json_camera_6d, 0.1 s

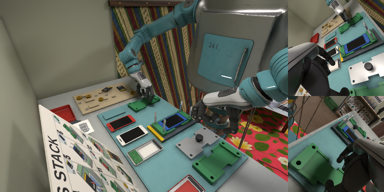R 4 11 760, 0 86 52, 65 39 -65, 29, tips 15 16 113, 16 77 113, 6 43 71. L 189 85 423, 0 85 52, 82 30 -50, 40, tips 15 -9 116, 15 -84 117, 6 -43 74. Base. Camera 443, 0 -86 -52
{"right": {"position": [0.004, 0.011, 0.760], "rotation": [0.762, -0.335, 0.554, 0.648, 0.392, -0.653], "gripper": 0.029, "thumb": [0.015, 0.016, 0.113], "index": [0.016, 0.077, 0.113], "middle": [0.006, 0.043, 0.071]}, "left": {"position": [0.189, 0.085, 0.423], "rotation": [0.579, -0.423, 0.697, 0.815, 0.300, -0.496], "gripper": 0.040, "thumb": [0.015, -0.009, 0.116], "index": [0.015, -0.084, 0.117], "middle": [0.006, -0.043, 0.074]}, "base": [0.000, 0.000, 0.000]}

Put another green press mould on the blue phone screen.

{"right": {"position": [0.005, 0.012, 0.760], "rotation": [0.762, -0.335, 0.554, 0.647, 0.393, -0.653], "gripper": 0.034, "thumb": [0.015, 0.012, 0.111], "index": [0.016, 0.081, 0.112], "middle": [0.006, 0.044, 0.074]}, "left": {"position": [0.189, 0.085, 0.423], "rotation": [0.579, -0.423, 0.697, 0.815, 0.300, -0.495], "gripper": 0.040, "thumb": [0.015, -0.010, 0.116], "index": [0.015, -0.084, 0.117], "middle": [0.006, -0.044, 0.074]}, "base": [0.000, 0.000, 0.000]}
